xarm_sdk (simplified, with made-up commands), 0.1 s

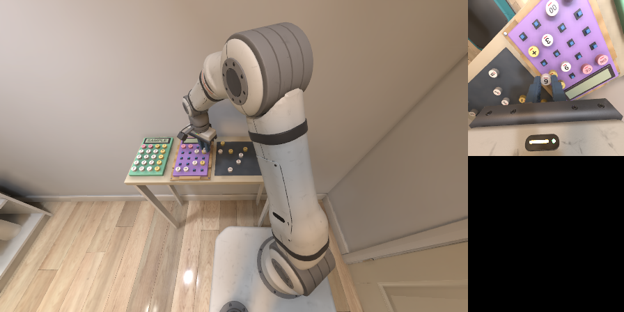R 471 294 73, 1 0 -100, 50 87 0, 19. Camera -1 153 628, 62 2 -79, 3 -100 0
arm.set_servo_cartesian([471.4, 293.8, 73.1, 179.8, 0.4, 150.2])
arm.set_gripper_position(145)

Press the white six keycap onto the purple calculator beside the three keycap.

arm.set_servo_cartesian([457.6, 321.4, 71.9, 179.8, 0.4, 173.2])
arm.set_gripper_position(70)
